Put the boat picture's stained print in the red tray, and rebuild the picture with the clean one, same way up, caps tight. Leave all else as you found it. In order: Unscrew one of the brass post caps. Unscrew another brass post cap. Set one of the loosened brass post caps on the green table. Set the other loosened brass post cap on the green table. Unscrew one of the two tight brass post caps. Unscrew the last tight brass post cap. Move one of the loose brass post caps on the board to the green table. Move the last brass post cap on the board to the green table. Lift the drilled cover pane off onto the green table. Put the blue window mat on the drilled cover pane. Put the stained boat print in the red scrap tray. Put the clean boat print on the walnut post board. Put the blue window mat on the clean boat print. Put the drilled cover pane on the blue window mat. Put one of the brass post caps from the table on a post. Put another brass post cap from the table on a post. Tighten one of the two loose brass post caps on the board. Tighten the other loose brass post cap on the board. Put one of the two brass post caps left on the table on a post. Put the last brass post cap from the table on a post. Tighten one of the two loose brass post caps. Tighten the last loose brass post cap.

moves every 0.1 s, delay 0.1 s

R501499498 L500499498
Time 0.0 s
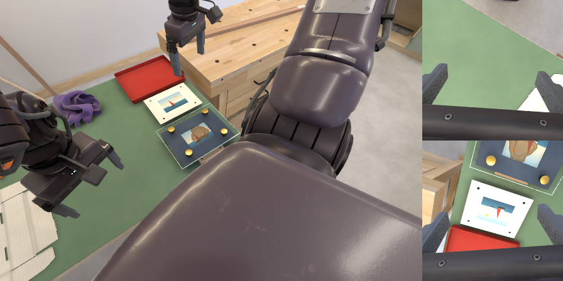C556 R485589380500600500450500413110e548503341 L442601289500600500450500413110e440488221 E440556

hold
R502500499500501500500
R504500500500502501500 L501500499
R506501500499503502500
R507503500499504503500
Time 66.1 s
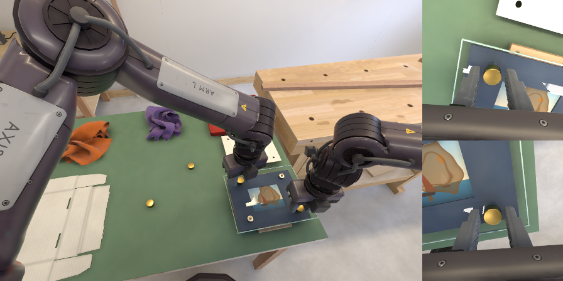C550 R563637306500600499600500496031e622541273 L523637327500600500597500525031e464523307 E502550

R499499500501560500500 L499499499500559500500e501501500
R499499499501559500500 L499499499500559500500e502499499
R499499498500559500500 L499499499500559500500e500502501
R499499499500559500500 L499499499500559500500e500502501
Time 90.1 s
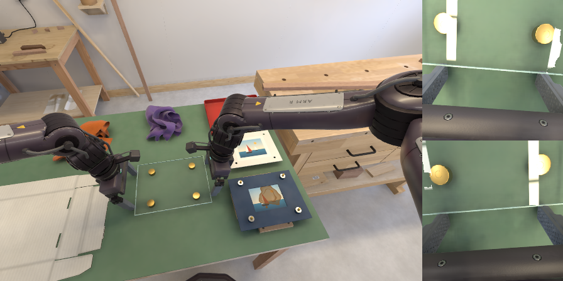C550 R500647335478598496481500598110e577547309 L440647324522598504519500402110e379545272 E502550

R505489500500500500500 L498488498
R505478499 L501478498500499500500
R507469498 L506469498500496501460
R517469496 L519469497500490502500
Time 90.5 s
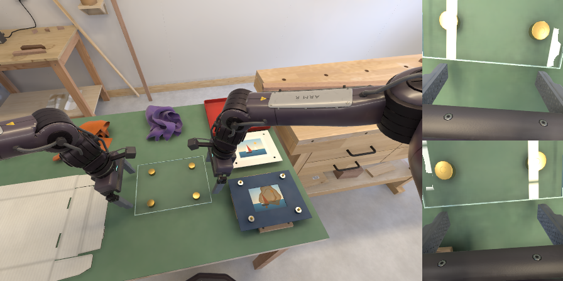C550 R502642336478598496481500598110e579544308 L439642323522597504519500402110e378545269 E502550

R530475494 L534475495499483502500
R542484492500500499500 L549484494498476503500
R550492490 L557491493498471504500
R553495490500500499500 L561495492498468504500e546488556
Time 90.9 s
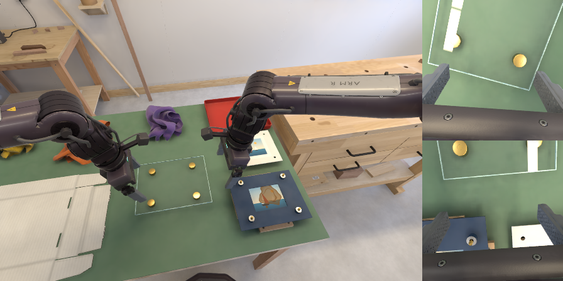C550 R514631334479598496481500598110e591538303 L452631322518598508543499410099e383541277 E502550

R553495489500500499500 L561495492497467504500e557488556
R552497488 L561496491496468503500e563493550
R552498489500500499500e530497472 L561498490496468502500e568500542
R552501489500500498500 L561501490496468502500e572495533
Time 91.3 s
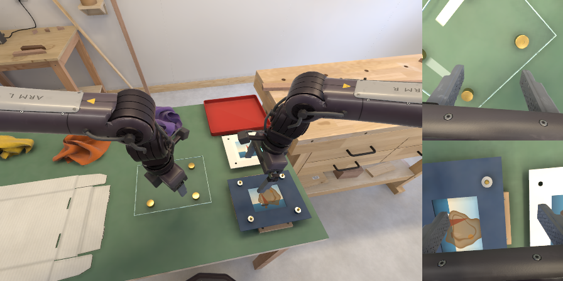C550 R536629329480598496481500598110e607537291 L478629319507599509580500439070e405536300 E502550

R551503489500500498500 L561503490496468501500e575488523
R551504489 L561504490496468501500e571494515
R550504490500500498500 L560504490496468501500e567499508
R544507491 L552506490496472500500e559501501
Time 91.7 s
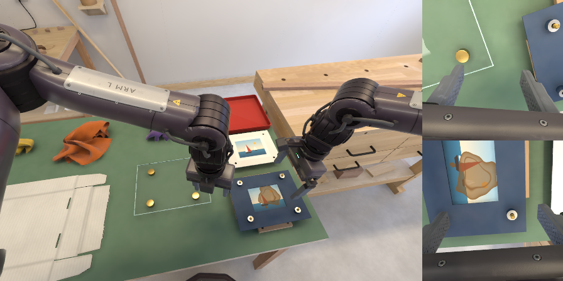C550 R559631325481598496481500598110e620537277 L505631316501600505599500483070e436534311 E502550

R535509492 L541506493497478499500
R521509495 L525505496499486499500
R508507498 L510503497500494499500
R501504499 L502501498500498499500
